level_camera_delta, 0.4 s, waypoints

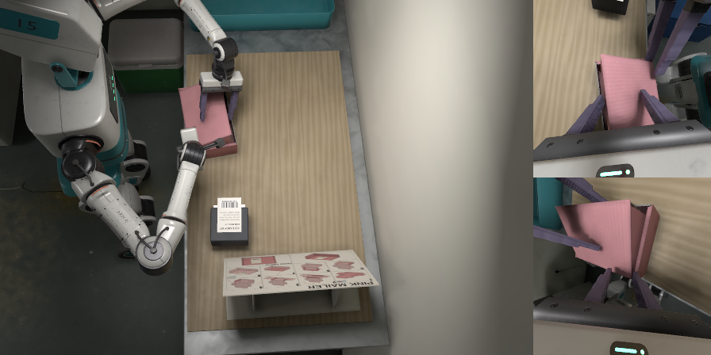R -187 1502 671, -13 84 53, 18 55 -82, 49. L -109 1496 769, -14 91 -38, -95 -23 -21, 86. Base. Camera 1616, 4 94 35, 100 -4 0

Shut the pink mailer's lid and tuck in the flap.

R504508499500500499501 L530526507502499490498 B500500500
